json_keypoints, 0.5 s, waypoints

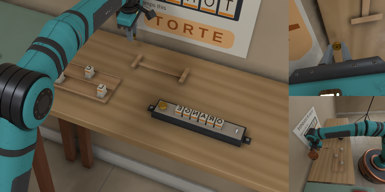R 947 -61 53, 17 -1 -98, -98 6 -17, 25. Camera -122 -441 897, 67 21 -71, 32 -95 2
{"arm": {"points": [925.9, -59.7, 171.2, 968.6, -62.3, 56.8, 924.7, -59.8, 49.1]}}

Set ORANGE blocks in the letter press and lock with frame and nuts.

{"arm": {"points": [856.6, -162.6, 202.7, 896.2, -157.7, 87.8, 858.2, -162.3, 81.1]}}
